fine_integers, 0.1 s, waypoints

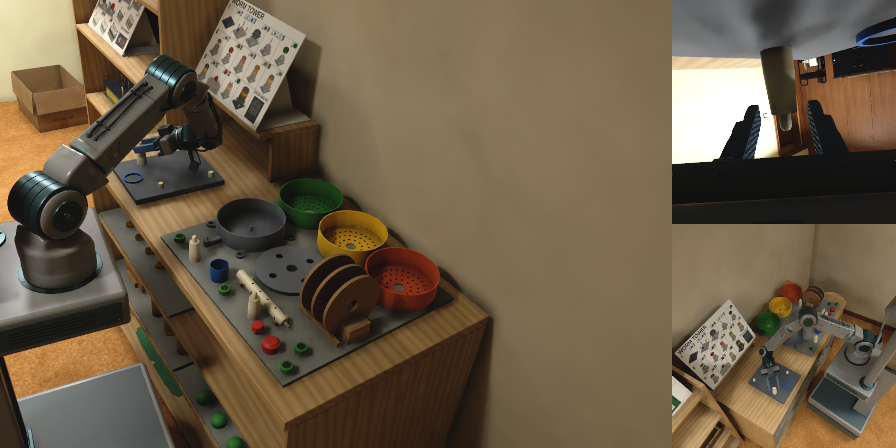R 354 500 80, -73 58 -36, -64 -77 5, 44. Camera 21 -1099 942, 45 69 -57, 87 -48 11
35361,49997,8016,-21823,8333,15326,4414

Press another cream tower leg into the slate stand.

35331,46186,12637,-23175,7979,14578,4414
